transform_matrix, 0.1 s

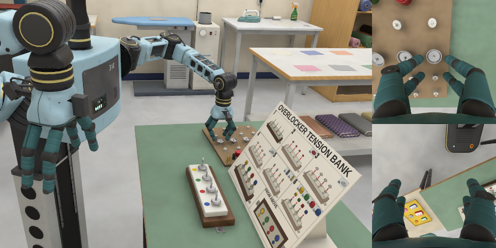R 260 -397 348, 0 0 -100, 0 100 0, 112, tips 19 -66 131, 19 66 131, -19 66 131, -19 -66 131. L 402 377 42, 0 0 -100, -89 -45 0, 36, tips 18 26 131, 19 -26 131, -19 -26 131, -19 26 131. Base. Camera 578 -807 660, -23 87 -44, 96 28 5
right matrix: -1.000 -0.001 -0.002 0.260 -0.001 1.000 0.001 -0.397 0.002 0.001 -1.000 0.348; gripper: 0.112; thumb: 0.019 -0.066 0.131; index: 0.019 0.066 0.131; middle: -0.019 0.066 0.131; ring: -0.019 -0.066 0.131
left matrix: 0.451 -0.893 -0.002 0.402 -0.893 -0.451 -0.002 0.377 0.001 0.002 -1.000 0.042; gripper: 0.036; thumb: 0.018 0.026 0.131; index: 0.019 -0.026 0.131; middle: -0.019 -0.026 0.131; ring: -0.019 0.026 0.131
base: 0.000 0.000 0.000

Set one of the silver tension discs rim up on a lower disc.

right matrix: -1.000 -0.001 -0.001 0.260 -0.001 1.000 0.002 -0.397 0.001 0.002 -1.000 0.348
left matrix: 0.451 -0.892 -0.001 0.402 -0.892 -0.451 -0.001 0.377 0.001 0.001 -1.000 0.032; gripper: 0.025; thumb: 0.018 0.020 0.131; index: 0.019 -0.021 0.131; middle: -0.019 -0.020 0.131; ring: -0.019 0.021 0.131
